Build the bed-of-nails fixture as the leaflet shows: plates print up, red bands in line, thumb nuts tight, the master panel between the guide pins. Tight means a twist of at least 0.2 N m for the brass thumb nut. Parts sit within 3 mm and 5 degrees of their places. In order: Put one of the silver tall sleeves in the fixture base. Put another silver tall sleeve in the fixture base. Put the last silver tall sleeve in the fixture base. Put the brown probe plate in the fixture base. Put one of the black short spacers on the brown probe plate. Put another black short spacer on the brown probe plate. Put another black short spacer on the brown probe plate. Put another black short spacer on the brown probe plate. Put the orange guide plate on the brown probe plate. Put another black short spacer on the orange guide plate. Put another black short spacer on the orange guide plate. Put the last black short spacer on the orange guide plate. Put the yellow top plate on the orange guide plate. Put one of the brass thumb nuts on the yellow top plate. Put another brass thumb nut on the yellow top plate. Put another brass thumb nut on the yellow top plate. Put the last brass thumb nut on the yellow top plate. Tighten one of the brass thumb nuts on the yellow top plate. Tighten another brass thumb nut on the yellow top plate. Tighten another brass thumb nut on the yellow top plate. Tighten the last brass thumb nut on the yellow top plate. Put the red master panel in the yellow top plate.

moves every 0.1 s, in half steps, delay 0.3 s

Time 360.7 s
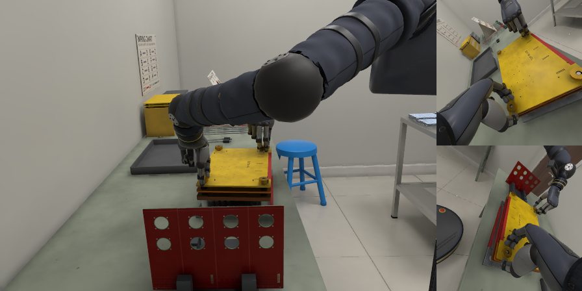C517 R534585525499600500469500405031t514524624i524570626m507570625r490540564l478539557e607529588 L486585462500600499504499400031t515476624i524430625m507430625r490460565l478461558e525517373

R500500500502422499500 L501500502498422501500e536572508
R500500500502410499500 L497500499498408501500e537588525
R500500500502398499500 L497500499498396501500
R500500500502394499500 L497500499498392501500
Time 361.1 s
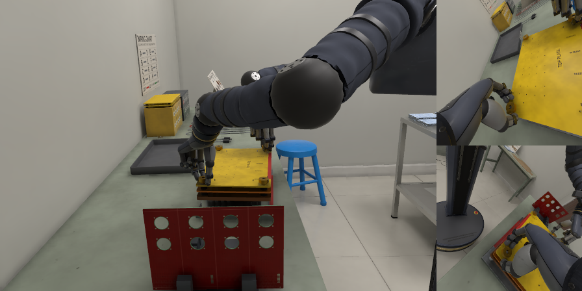C517 R534585525499600500524500403031t514524624i524570626m507570625r490540566l478539559e595528582 L487585462501600500554499416031t515476624i524430625m507430625r490460566l478461559e531521370

R498500501502394499500t501504501i500494500m500495500e436468441 L498500501498392501500t500496500i500504500m500504500
R498500501502394499500e445454450 L500500500498392501500
R499498503502414499500i500493500m500494500 L503500501497412499500i500505500m500504500
R500498500500456500500t500505500i500498500m500496500 L503498503497456499500t500502500i500505500m500504500
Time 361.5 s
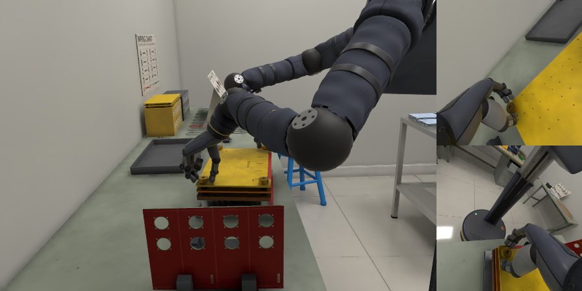C517 R535585525499600500583500445031t514524624i524570626m507570625r490540566l478539559e580524570 L486585462501600501597499475031t515476624i524430625m507430625r490460566l478461559e537540379

R500500500t501507498i499496498m500497498l501500500 Lt501499500i499500500m499500500
Rt501514496i499493497m499494497r500500497l501500498 Lt501489498i499504499m499504499r500500499l501500499
Rt501514495i499492497m499494497 L500502500497500499500t502478494i498508497m499509496r500500497l501500497
Rt501517494i499491497m500492496r500500497l501500497 Lt503472490i498513496m500513495
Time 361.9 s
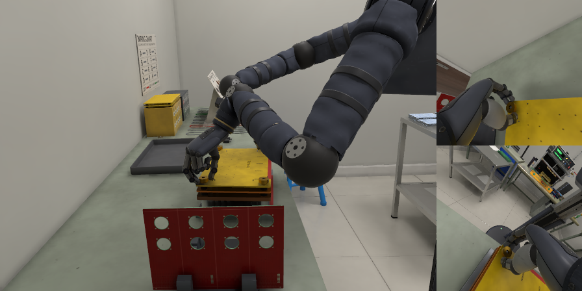C517 R535585525500600499600500501021t515528625i524564626m506564626r490540566l478539559e572517562 L486584462500600501594500534023t515474624i524436625m507435625r490460566l478461559e538552395

Rt502520493i498489497m500490496r500500497 Lr500500497l501500497
R500498500500520500500t502522492i498488496r500500497l501500498 L499500498500520500500t502473490i499512496m500512495r500500497l501500498
R500500500500562500500t502523491i498487496m500488495r500500497l500500498e521508528 L499500498500562500500l500500498
R500500500500596500500t503522492m500489496r500500497l500500498 L499500498500594500500t501474490i499511496r500500497l500500498
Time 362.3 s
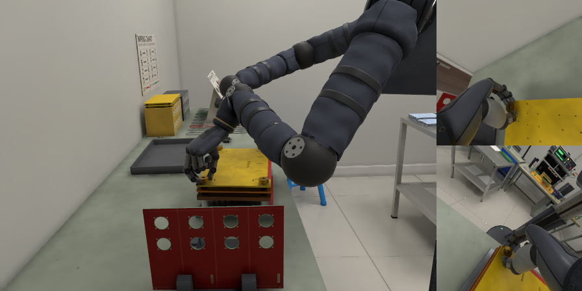C517 R534585525500600499600500501017t515531624i524563625m506563625r490540563l479539557e572517562 L486585462500600500594500535017t516470624i523439624m506437624r490460563l479461557e538552396

R502500499500606500500l500500498 L499502498502606499500t501476491i498509497m499510496l500500498e493416400
R500500500500606500500t504520493i498489497m499490496r500501497l500501498 L499502498502608499500t501479493i498507498m499509497r500499497l500499498
R499500498498604501500t504518494i498491497m499491496l500501498e569516566 L499502498502606499500t501480493i499506498m500508497l500499498
R499500498498596501500t504515495i498492497m500493497 L500502500502598499500t500482494m500507497e473412459
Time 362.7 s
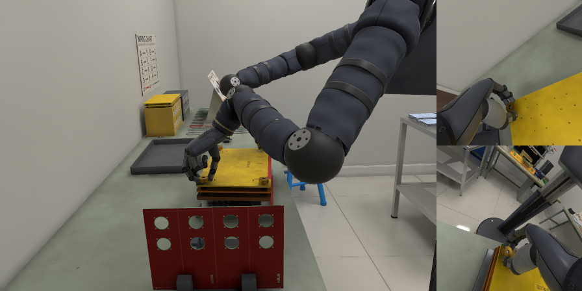C517 R534585525500600500592500460016t514532624i524562625m507563625r491540560l479539554e576519567 L487585462500600499600500495016t516470624i524440624m506438624r490460560l479461554e537545384

R499500498498582501500t503513496i498493498m500494498r499501499l500501499 L497502499502584499500t500483494i499506498r499499498l500499499e466418478
R500500500498572501500i498494498m500495498 L497502499504572498500t500484495l500499499e467436495
R500498500498570501500i498493498r499501499l500501499 L497500499503568501500t500483495m500506498r500499499
R499500498500570500500t503515496r500502499 L497500497503570501500t500480494i499507498m500507498r500498499
